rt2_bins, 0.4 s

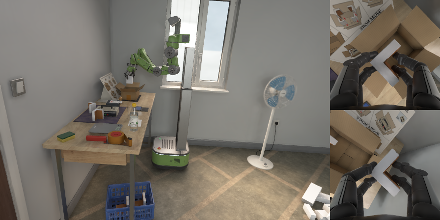R 546 -248 316, 48 -5 -88, 51 -80 32, 32, tips 19 -24 146, 18 24 146, -18 24 146, -18 -24 146. L 539 -29 256, 29 -28 -91, -71 -70 -1, 30, tips 18 24 146, 18 -23 146, -18 -23 146, -18 24 146. Base. Camera 115 2186 657, 0 -95 -33, -100 -2 6

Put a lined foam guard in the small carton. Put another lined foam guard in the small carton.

0 129 129 127 128 128 128 220 128 128 128 128 128 128 128 128 129 128 128 128 129 129 127 128 129 128 224 128 128 128 128 128 128 128 128 128 128 128 128 129 129 128
